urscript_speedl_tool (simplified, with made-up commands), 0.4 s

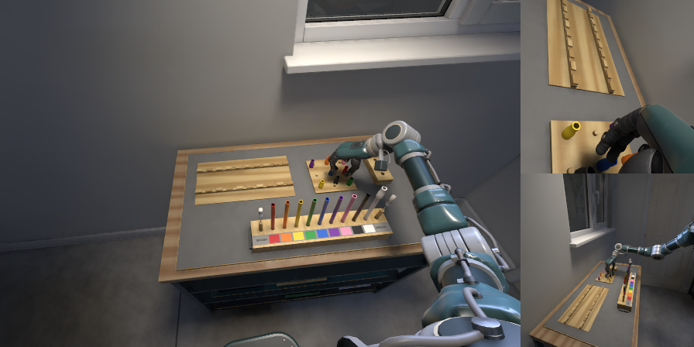R 275 628 497, 0 100 0, -86 0 50, 23, tips 15 28 124, 23 66 126, 6 66 125, -10 40 66, -21 39 60. Base. Head -10 52. Camera 716, 0 79 61, 100 0 0

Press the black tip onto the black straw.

speedl(in_tool([0.001, 0.000, 0.057, 0.00, 0.00, 0.00]), a=5)
rq_move(195)
set_thumb([0.000, 0.000, 0.000])
set_index([0.000, 0.000, 0.000])
set_middle([0.000, 0.000, 0.000])
set_ring([0.000, 0.000, 0.000])
set_little([0.000, 0.000, 0.000])
set_base([0.000, 0.000, 0.000])
set_head([0.00, 0.00])
